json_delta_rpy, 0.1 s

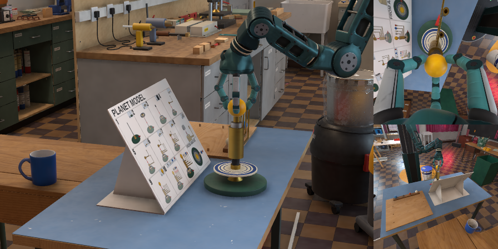R 464 171 236, -2 1 -100, -93 37 2, 46, tips 0 -31 152, 27 16 152, -27 16 152. Base. Camera 174 1817 647, 24 -93 -27, -97 -25 0

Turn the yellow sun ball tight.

{"arm": {"rotation": {"roll": -0.1, "pitch": 0.0, "yaw": -5.9}, "grip": 0.21}}
